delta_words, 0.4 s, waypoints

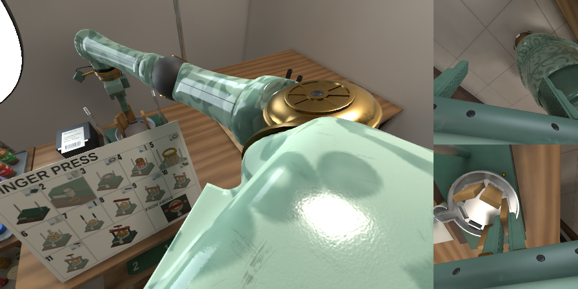R -339 419 525, 0 100 0, -46 0 89, 9. L -243 626 -330, 1 100 0, 45 0 89, 110. Base. Head -63 51. Camera 1408, 0 77 63, 100 0 0

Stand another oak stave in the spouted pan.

R right 1 down 10 ccw 1 close 9 L right 0 B500500500
